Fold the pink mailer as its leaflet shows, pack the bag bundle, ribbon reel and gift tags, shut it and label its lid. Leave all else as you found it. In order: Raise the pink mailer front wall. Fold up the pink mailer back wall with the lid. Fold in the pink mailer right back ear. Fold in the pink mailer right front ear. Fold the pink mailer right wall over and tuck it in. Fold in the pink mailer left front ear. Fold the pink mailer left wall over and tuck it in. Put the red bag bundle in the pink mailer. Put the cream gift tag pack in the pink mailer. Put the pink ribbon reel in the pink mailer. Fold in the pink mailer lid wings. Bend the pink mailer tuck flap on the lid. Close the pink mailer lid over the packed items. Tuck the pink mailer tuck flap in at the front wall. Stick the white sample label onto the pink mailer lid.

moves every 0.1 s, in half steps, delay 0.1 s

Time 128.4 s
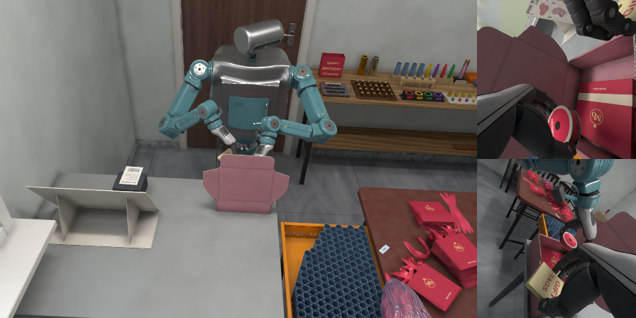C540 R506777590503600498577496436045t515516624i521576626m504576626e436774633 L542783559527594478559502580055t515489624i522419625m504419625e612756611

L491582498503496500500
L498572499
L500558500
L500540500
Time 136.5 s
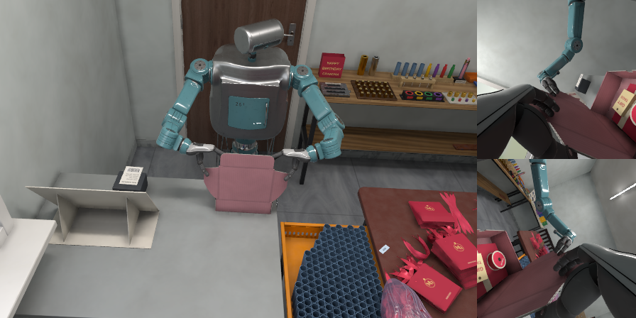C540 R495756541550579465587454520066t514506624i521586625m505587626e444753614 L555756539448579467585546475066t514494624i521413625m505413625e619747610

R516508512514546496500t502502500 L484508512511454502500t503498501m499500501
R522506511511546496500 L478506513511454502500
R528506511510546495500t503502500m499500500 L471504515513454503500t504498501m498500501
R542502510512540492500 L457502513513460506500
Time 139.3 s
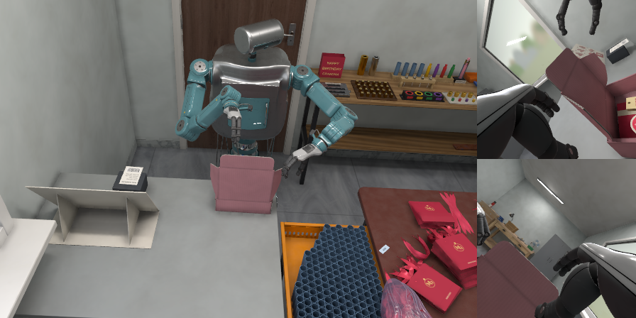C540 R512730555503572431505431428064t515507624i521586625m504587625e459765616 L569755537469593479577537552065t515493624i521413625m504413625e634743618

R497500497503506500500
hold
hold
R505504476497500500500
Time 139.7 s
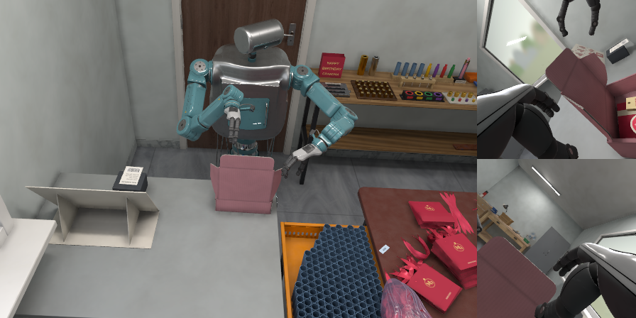C540 R511731555498574433498433426064t515507624i521586625m504587625e461763615 L569755537469593479577537552065t515493624i521413625m504413625e634743617

R511508451492500501500e490490496
R516514429489502501500e484482494
R515518422484502500500e491488495
R513532440482500500500
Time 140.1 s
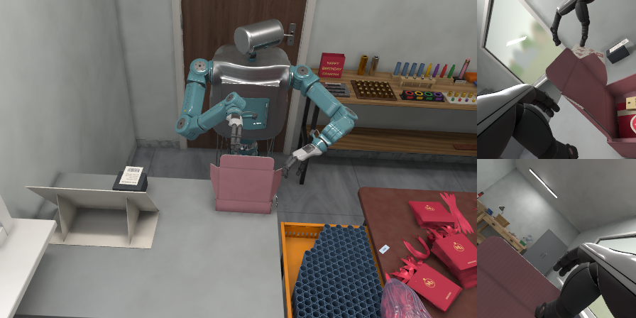C540 R513732543497570429497429430065t515507624i521586625m504587625e460761614 L569755537469593479577537552065t515493624i521413625m504413625e634743618

R507546464479500500500
R503550484476500500500
R502548494472500502500
R503538503463500502500
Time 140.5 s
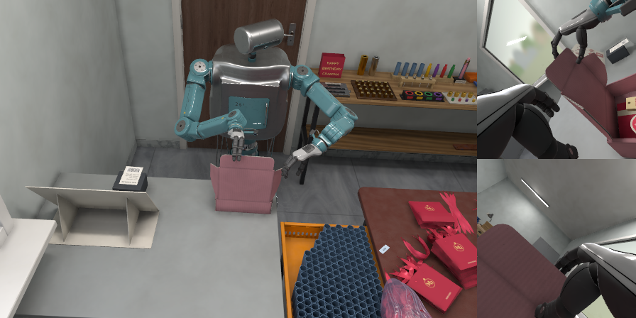C540 R515741536497558419497418442065t515507624i521586625m504587625e458766617 L569755537469593479577537552065t515493624i521413625m504413625e634743617

R501528508455500503500
R501518514451500502500
R501516517448500502500
R500522521449500503500
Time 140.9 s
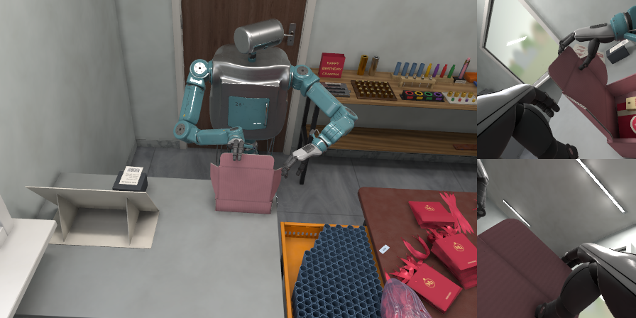C540 R515745538496528404498404472066t515507624i521589625m504587625e456775625 L569755537469593479577537552065t515493624i521413625m504413625e634743617

R502532525452500503500
R502546531i500495501
R502558534497498500500i500492501
R500556537524500500500i500486502
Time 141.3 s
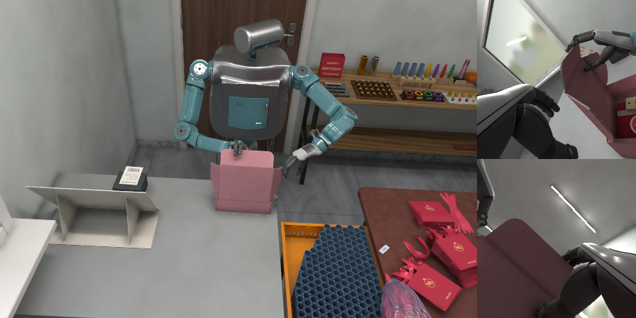C540 R516749544496503400499400497069t515507624i521597624m504587625e455780630 L569755537469593479577537552065t515493624i521413625m504413625e634743618

R498540536541502499500i500486501
R499524528551502499500i500489501e497514521
R500520518552502498500e503504505
R499520507547500498500i500491500
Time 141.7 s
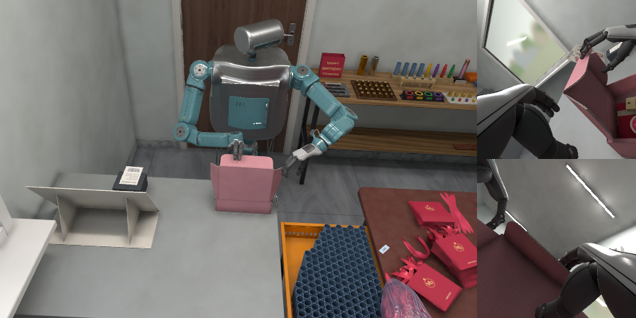C540 R516757552497531405499405469066t515507624i521588626m504589625e454785636 L569755537469593479577537552065t515493624i521413625m504413625e634743618

R497514503540500500500m500497500
R487488502524500500500
R475460502513500501500i500493500
R455436500513500501500
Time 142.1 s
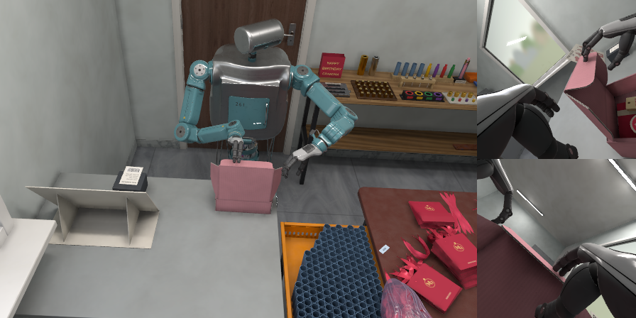C540 R515757553497550414498414450063t515507624i522584625m504586625e455784635 L569755537469593479577537552065t515493624i521413625m504413625e634743618

R442422500516498500500i500497500m500501500e466460465
R434420490510492504500i500499500e444452470
R429426481502486507500i500505500e425448482
R427434471502478507500i500506500e410440493
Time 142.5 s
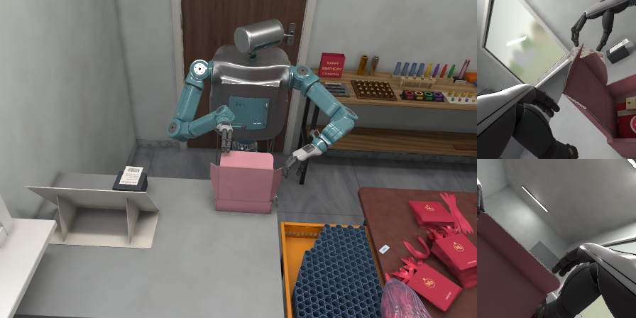C540 R502742552500557418502418443061t515507624i521580626m504587625e447777630 L569755537469593479577537552065t515493624i521413625m504413625e634743617

R430440468508472507500i500506500e405430499
R444454473519468503500e415422500
R463470478528468501500e433422497
R479484484534468501500
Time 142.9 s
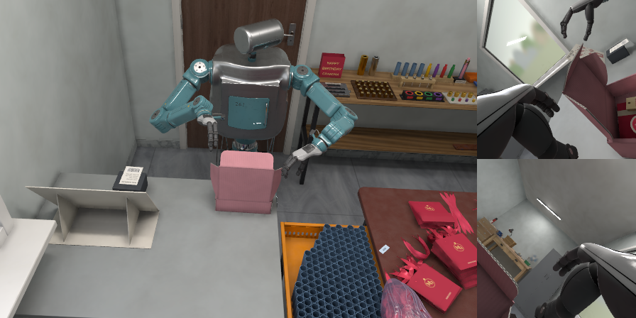C540 R490731546513564424518423438065t515507624i521587626m504587625e429763628 L569755537469593479577537552065t515493624i521413625m504413625e634743618

R486494488537468500500
R489504488537468500500
R488516487534466503500
R486532485529462507500
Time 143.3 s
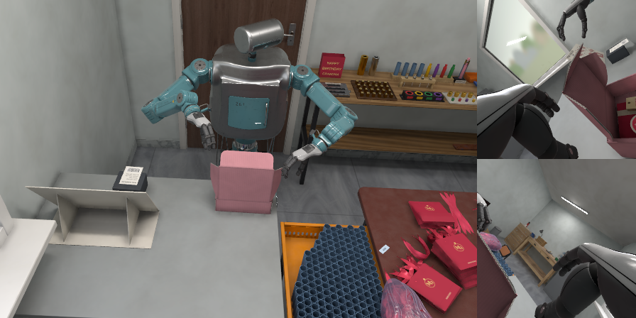C540 R487731544527581448534442427065t515507624i521587626m504587625e421749627 L569755537469593479577537552065t515493624i521413625m504413625e634743618

R485548487526460510500
R483570486518460513500
R483584486510458516500
R484582488504464514500
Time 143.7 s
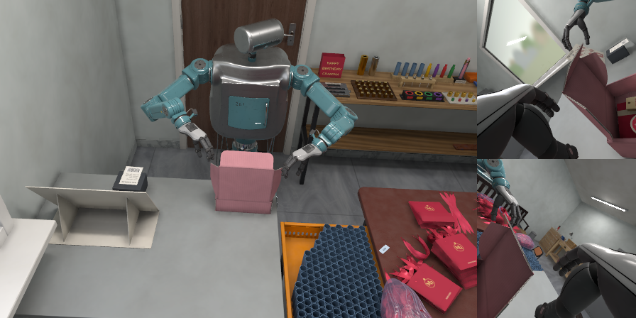C540 R483743541531590470559457432065t515507624i521587626m504587625e421745625 L569755537469593479577537552065t515493624i521413625m504413625e634743618

R487566491501472511500
R493538496501484508500
hold
hold
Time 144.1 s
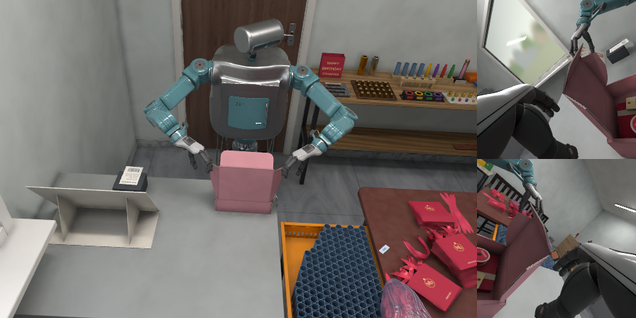C540 R481755540529593477573463443065t515507624i521587626m504587625e424748624 L569755537469593479577537552065t515493624i521413625m504413625e634743618

R500500500500500500500
hold
hold
R518500500 L480500501
R538500499500502500500 L460500503
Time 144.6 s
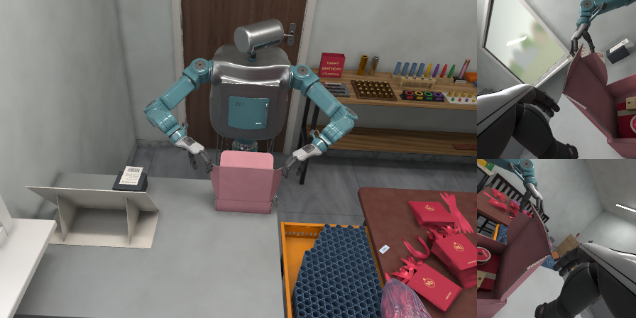C540 R481755540529593477573463443065t515507624i521587626m504587625e424748624 L568755537469593479576537553065t515493624i521413625m504413625e634743618

R555500501 L445500505e485496487
R562500501500502500500 L438500507
R563500504500502500500 L437500509
R557500507 L441500512
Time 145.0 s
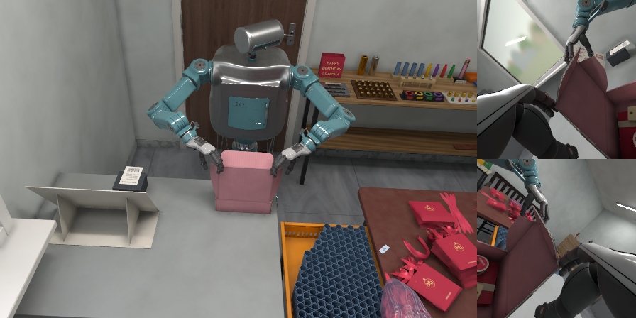C540 R493755540529593477572463442065t515507624i521587626m504587625e428748621 L556755538469593479577537552065t515493624i521413625m504413625e630742615

R552502514498500499500 L450504518499500502500
R544504520498498499500 L459506523
R528512538497492495500 L476514540498506506500
R512522556494488492500t501503500 L493522557495512509500
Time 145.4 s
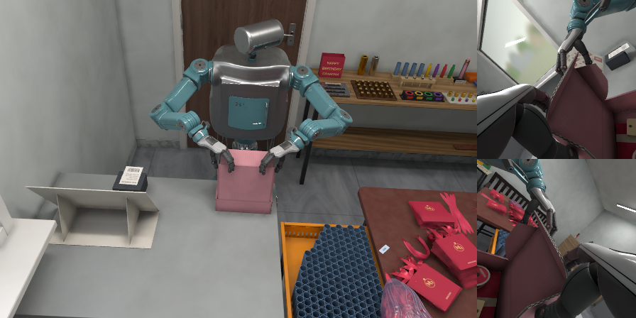C540 R503755544530593476573462443068t514504624i521587626m504587625e431750619 L547756542469592478577538552067t515495624i521413625m504413625e627743613

R504532562492486491500t501505500i500498500m500499500 L503530561494516510500
R503540561495486490500t501508500i500495500m500497500 L504538559496516510500t501497500
R502546555497488492500 L504546554498512509500
R502552549498492496500 L502552549498508506500e529524536
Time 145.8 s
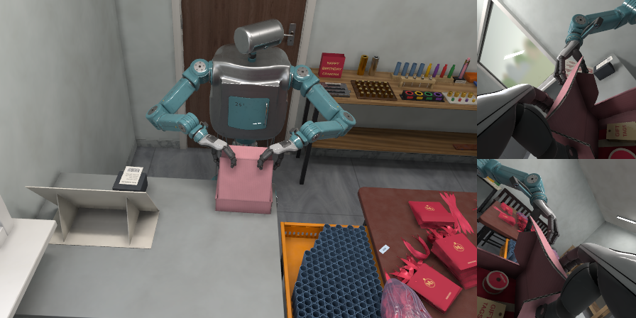C540 R504762557538589475575455451063t514507624i521585625m504585625e425757627 L547762555460589479579545542066t514494624i521413625m504413625e634750620

R502558544t501503500i500498500m500499500 L502556544500502500500t502497501
R502560537503502503500t501501500i500499500e483516535 L500558537503496497500
R502554528503506505500 L499552528504492495500
R501540520505508507500t501500500i500501500 L499542520504492493500
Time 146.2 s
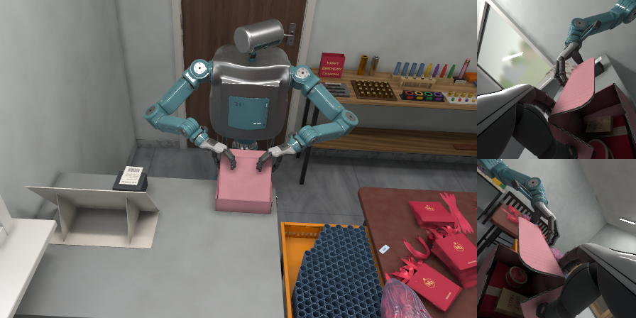C540 R505773565538589476575455452060t514509624i521584625m504584625e421763636 L547774564460589479579545542065t514493625i521413625m504413625e639754627

R496506510 L499526510t503498500
R492466503t501500500m500501500
R489432501500502500500 Lt503499500
R492422503502506501500t501500501i500502500m500503500 Li500501500
